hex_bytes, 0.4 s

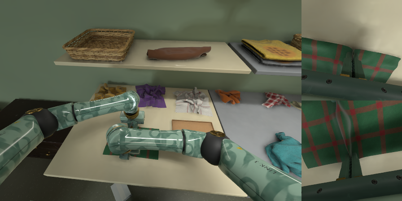R -96 558 211, 1 99 17, 100 0 -8, 3. L -86 560 341, 1 100 1, 100 -1 -9, 3. Base. Head 6 46. Camera 1409, 0 72 70, 100 0 0

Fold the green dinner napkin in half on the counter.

83B8036A9800800800F9F8038006A5800800800FFF800800800800800
